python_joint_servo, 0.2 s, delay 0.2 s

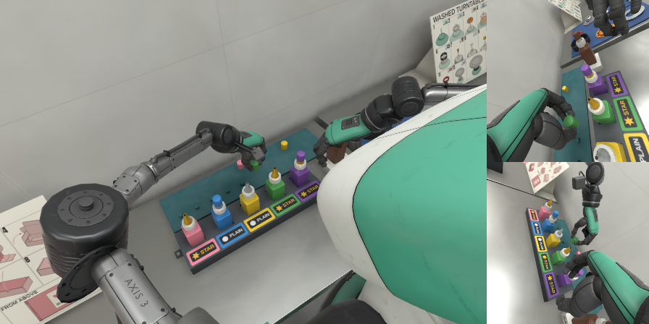R joints 112 89 -111 138 85 -51 5, 370 -203 215, 0 0 -100, 71 70 0, 41, tips 14 19 124, 24 75 125, 7 75 126, -10 41 66, -21 40 59. L joints 105 21 -115 84 110 -33 -13, 526 -54 158, 1 0 -100, -39 92 0, 15, tips 15 -33 124, 24 -63 125, 5 -62 124, -10 -40 59, -21 -40 54. Torso joints 285. Base. Camera 45 194 776, 61 -27 -74, -50 -86 -10
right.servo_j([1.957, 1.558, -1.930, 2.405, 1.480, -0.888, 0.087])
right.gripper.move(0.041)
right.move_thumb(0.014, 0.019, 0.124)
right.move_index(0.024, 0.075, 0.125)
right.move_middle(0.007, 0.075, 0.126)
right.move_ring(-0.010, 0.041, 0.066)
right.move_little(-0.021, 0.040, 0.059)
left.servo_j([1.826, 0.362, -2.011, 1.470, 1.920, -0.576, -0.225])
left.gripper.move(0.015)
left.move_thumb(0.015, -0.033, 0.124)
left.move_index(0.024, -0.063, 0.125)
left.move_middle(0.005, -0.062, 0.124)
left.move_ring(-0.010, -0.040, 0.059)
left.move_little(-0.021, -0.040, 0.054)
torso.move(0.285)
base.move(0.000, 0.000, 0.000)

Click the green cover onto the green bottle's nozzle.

right.servo_j([1.957, 1.554, -1.931, 2.402, 1.479, -0.887, 0.090])
right.move_thumb(0.015, 0.019, 0.124)
right.move_middle(0.007, 0.075, 0.125)
left.servo_j([2.056, 0.259, -2.153, 1.652, 1.771, -0.473, 0.302])
left.gripper.move(0.000)
left.move_thumb(0.017, -0.047, 0.119)
left.move_index(0.023, -0.053, 0.122)
left.move_middle(0.005, -0.055, 0.122)
left.move_ring(-0.010, -0.041, 0.057)
left.move_little(-0.021, -0.041, 0.052)
